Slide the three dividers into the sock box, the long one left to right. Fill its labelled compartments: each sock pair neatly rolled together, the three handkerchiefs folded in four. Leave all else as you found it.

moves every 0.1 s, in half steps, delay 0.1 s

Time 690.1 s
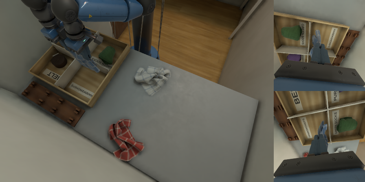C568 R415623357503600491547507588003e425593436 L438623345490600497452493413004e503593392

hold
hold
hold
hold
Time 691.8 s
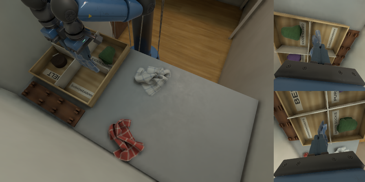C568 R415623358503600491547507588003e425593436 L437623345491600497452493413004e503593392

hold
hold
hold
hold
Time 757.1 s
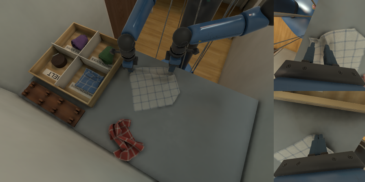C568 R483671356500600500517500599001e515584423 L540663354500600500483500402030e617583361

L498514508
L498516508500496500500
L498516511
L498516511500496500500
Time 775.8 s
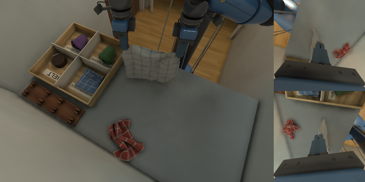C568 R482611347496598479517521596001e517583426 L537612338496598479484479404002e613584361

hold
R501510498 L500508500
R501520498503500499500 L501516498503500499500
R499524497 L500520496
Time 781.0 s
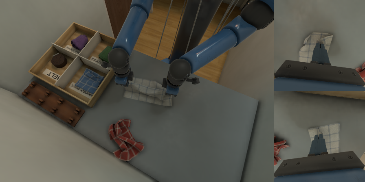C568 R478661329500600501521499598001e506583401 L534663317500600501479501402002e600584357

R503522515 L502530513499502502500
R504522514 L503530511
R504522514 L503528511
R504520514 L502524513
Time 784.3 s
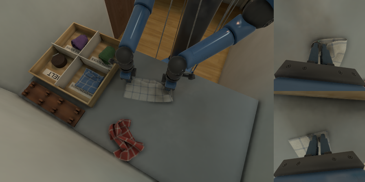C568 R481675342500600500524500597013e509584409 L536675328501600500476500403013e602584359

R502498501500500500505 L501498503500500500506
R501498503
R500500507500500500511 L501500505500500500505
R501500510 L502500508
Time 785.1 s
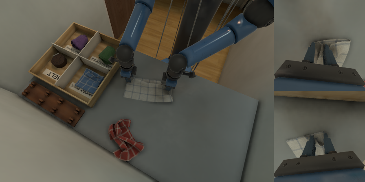C568 R481675345500600500524500597028e510584412 L537675331501600500476500403028e604584360

R501500510 L505500515
R503500511 L505500515
R502500513 L505498515
R502498513 L504498516
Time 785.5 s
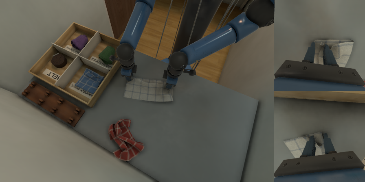C568 R482675347500600500524500597028e511584414 L538675334501600500476500403028e606584361

R501498510 L504500516
R502500508 L504500516
R504500509 L503500515
R503500511 L501500514
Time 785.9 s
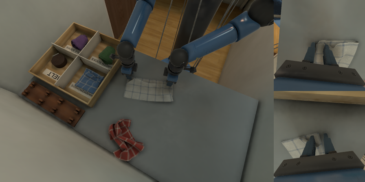C568 R482675349500600500524500597028e512584416 L539675338501600500476500403028e608584361

R501500510 L502500513
R500498507 L502498513
R503498506 L503498511
R502496508 L504496509
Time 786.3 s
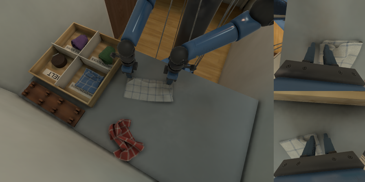C568 R482674351500600500524500597028e513584418 L539675341501600500476500403028e609584361

R502492508 L504492509
R501486505 L502486508
R501480503 L500480504
R499478502 L499478502
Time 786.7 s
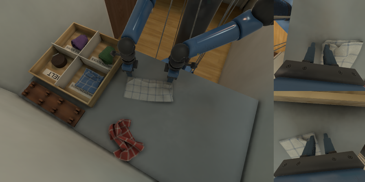C568 R483672352500600500524500597028e514584420 L540672342501600500476500403028e611584362

R500476500500500500503 L499476497500500500503
R500472496 L500472493
R500468493500500500504 L499468490500500500504
R499464490 L496466486
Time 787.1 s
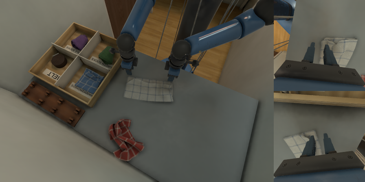C568 R483665352500600500524500597032e515584422 L539665341501600500476500403032e613584362

R497466489 L496466484
R497478494 L497476489
hold
hold
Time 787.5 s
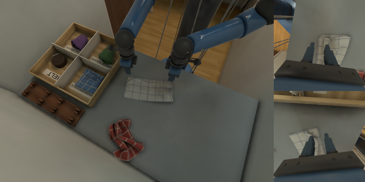C568 R482661350500600500524500597032e514584421 L539661339501600500476500403032e613584363

hold
R503494502501512498500 L480494484502512501500
R504486505501524498500 L459488467502524501500
R504484505500528500500 L452484463502528501500
R502486504498528499500 L453484466502528501500
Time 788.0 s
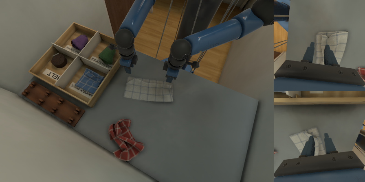C568 R483659351500600500535500594032e515584422 L533659334500600501465501406032e605584360

R502486504499528497500 L454484468500528500500
R502484504499528497500 L453484470499528502500
R502482504500528500500 L454482471501528503500
R502484501500528500500 L456482472502528501500
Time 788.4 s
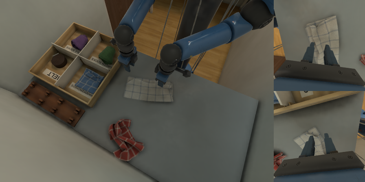C568 R483655352501600499555500584032e516584424 L523656327499600501445501416032e595584356

R502484501499528497500 L456482477500528500500
R500484500499528497500 L456484479499528502500
R501484498500528500500 L458484480501528503500
R503482499500528500500 L457482482502528501500
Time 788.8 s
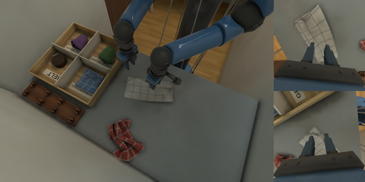C568 R483652352502600498572500570032e516583425 L513652322499600502428501430032e585582352

R502482501498528499500 L458482485502528501500
R500484500498528499500 L460482489502528501500
R501484498499530497500 L461482491502530501500
R502482497500532496500 L460482493500532500500
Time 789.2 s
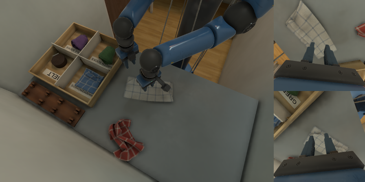C568 R484648352502600497585500553032e517583425 L504648319499600504415501448032e576579348

R501482494500532496500 L460482493500532500500
R500482493499532497500 L462480494501530498500
R500482493499530497500 L461480496501530498500
R499480490499530497500 L460480498503532499500
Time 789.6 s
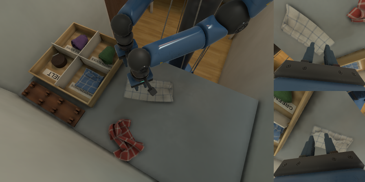C568 R484644350504600496595497530032e516583425 L495644317501600504405502469032e567575345

R500480488499532497500 L461482500503532499500
R498482487500532496500 L462482501501530498500
R498482487500532496500 L462480501500532500500
R499480486499532497500 L463478504500532500500
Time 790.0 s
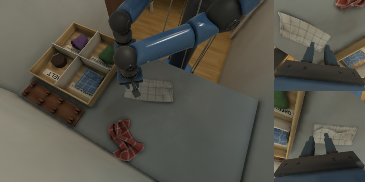C568 R484640348506600495600495506032e515584422 L487640317503600505400503493032e558569342

R497480485499530497500 L463480508501530498500
R497482485499528497500 L465482508503528499500
R498488492499518497500 L479488504502518501500
R501496498 L492494502500506500500
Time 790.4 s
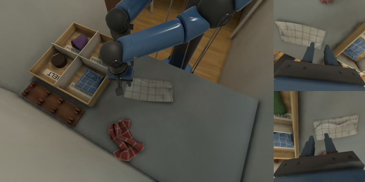C568 R483636345506600493599493484032e514584420 L479636319505600506401504516032e550564341

hold
hold
hold
R500500500
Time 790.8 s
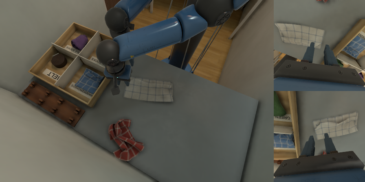C568 R483636345506600493598492483032e514584420 L479636319505600505401504517032e550564341

R500504500 L500504500
R500512500e500514500 L500514500e500514500
R500526500e500528500 L500526500e502530501
R500538500e500538500 L500538500e500540500
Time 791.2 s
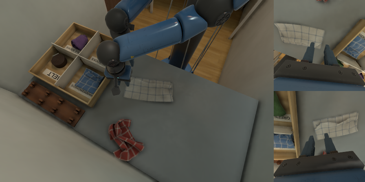C568 R483638345507600493598492484032e514587420 L479638319505600505401504517032e550567341

R500548500e500540500 L500546500e498540499
R500550500e500540500 L500550500e498540499
R500544500e500540500 L500544500e500540500
R500538500e500540500 L500538500e500540500
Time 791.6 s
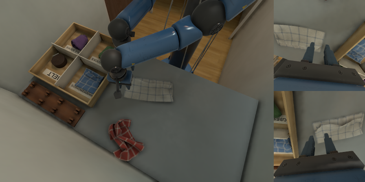C568 R483649344507600493598492484032e514596420 L479649319505600505401504517032e550575341

R500538500e500540500 L500538500e500540500
R500538500e500540500 L500538500e500540500
R500540500e500540500 L502540501e500542500
R500538500e500540500 L502540501e502542501
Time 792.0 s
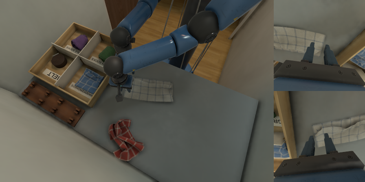C568 R483657344507600493598492484032e514605420 L478657319505600505401504517032e550584341

R502540501e500540500 L500540500e500540500
R502538501e500540500 L500538500e500540500
R500536500e500540500 L500536500e500540500
R500530500e500540500 L500530500e502542501
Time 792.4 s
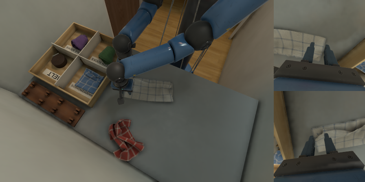C568 R483666344507600493598492484032e514614420 L479666319505600505401504517032e550593341

R500518500e500530500 L500516500e502532501
hold
hold
hold
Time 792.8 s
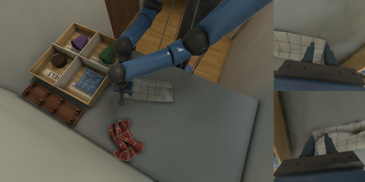C568 R483669344507600493598492484032e514617420 L478669319505600505401504517032e550597341

hold
hold
R502506497 L501508494
R501514494502502501500 L502514489499502502500
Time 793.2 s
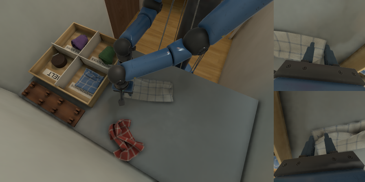C568 R483670344507600493598492484032e514617420 L479670318505600505401504517032e550597341

R501516494 L500516488497502501500
R502514497502502501500 L501516491497502501500
R501512498 L500514496
R500512500 L502512501
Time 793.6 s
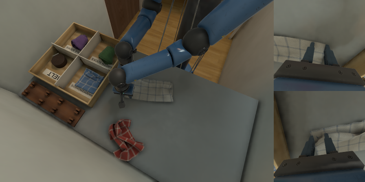C568 R484673343506600494598493482032e514618419 L479673316504600504402504518032e549596340

R500512500 L500510500
R500510500 L500512500
R500510500 L500512500
R500510500 L500508500
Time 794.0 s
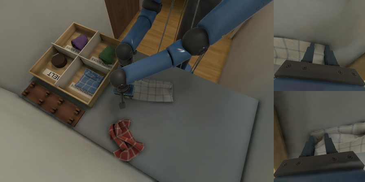C568 R483676343506600494598493482032e514618419 L479676316504600504402503518032e549596340

L500504500
hold
hold
hold
R500502500 L500502500
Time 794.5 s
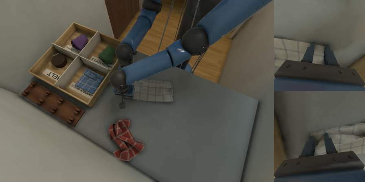C568 R483676343506600494598493482032e514618419 L479677316504600504402503518032e548596340

L502506501
L502506501
L500506500
R500502500 L500508500
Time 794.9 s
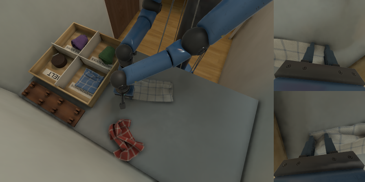C568 R483677343506600494598493482032e514617419 L479677316504600504402503518032e548595340

hold
R500502500
R500502500501500498493 L502506501500500500493
R503504499 L504506500
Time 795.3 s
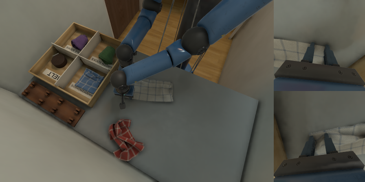C568 R484677343506600494598493482032e514617419 L478677316503600504402502518032e548595340

R505504499500500500490 L507506500499500497490
R505504499 L510506499
R507504500500500500490 L512506500
R508504498500500500490 L512506500501500498491
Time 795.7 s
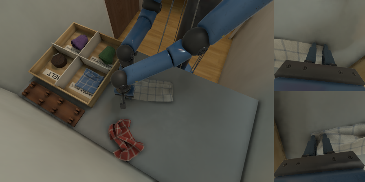C568 R485677343505600494598494482012e514617420 L479677316504600503402503518022e550597340

R508504498501500498494 L512508500501500498490
R508504498501500498494 L513508498501500498493
R510504499500500500494 L514508496501500498494
R507504500 L511508497499500497495
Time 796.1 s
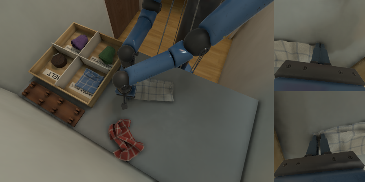C568 R486677343505600495598494482003e513617420 L481677316503600504402503518003e551598340

R503504499500500500495
hold
hold
hold
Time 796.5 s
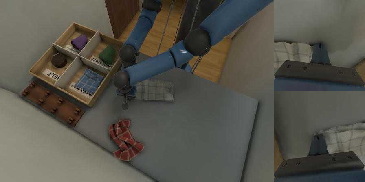C568 R487677343505600495598494482002e513617420 L481677316504600504402503518000e551598340

hold
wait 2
L506498501500498500500
L506488501
L501482498502500501500
